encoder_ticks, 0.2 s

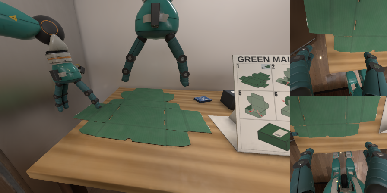R joints 101 30 -71 83 -85 93 -14, 458 26 214, 0 1 -100, -1 -100 -1, 126, tips 0 -75 146, 12 74 147, -12 74 147. L joints 76 70 -72 90 -83 75 -57, 496 295 95, 0 -14 -99, -4 -99 14, 126, tips 0 75 145, 12 -74 147, -12 -74 147. Torso joints 481. Base. Head 8 23. Camera 200 13 271, 91 13 -39, 14 -99 0
3199,2385,1238,2997,1083,3103,1886,126,0,-75,146,12,74,147,-12,74,147,2910,2840,1227,3074,1101,2898,1404,126,0,75,145,12,-74,147,-12,-74,147,481,0,0,2048,2139,2309

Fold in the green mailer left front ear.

3198,2387,1238,2999,1083,3103,1885,126,0,-75,146,12,74,147,-12,74,147,2911,2839,1227,3074,1100,2899,1405,126,0,75,145,12,-74,147,-12,-74,147,481,0,7,2046,2137,2309
